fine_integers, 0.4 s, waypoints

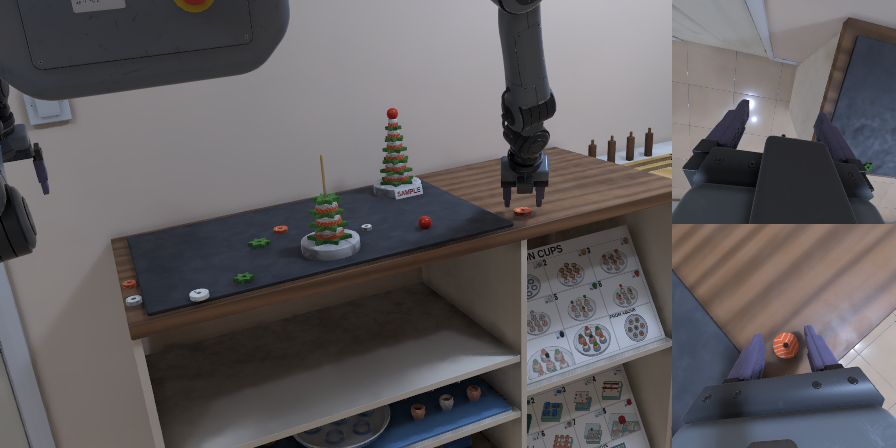R 337 -775 33, 48 -31 -82, -56 -83 -1, 56. L 511 227 210, 29 0 -96, 0 -100 0, 94. Base. Camera -824 73 513, 89 -31 -34, -36 -93 -10
33733,-77494,3282,27224,-8309,8614,5558,51148,22718,21015,31056,32,4679,9400,0,0,0

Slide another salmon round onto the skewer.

33720,-77442,1772,27216,-8282,8602,5558,51150,22709,21012,31053,32,4677,9400,-11,-21,-1
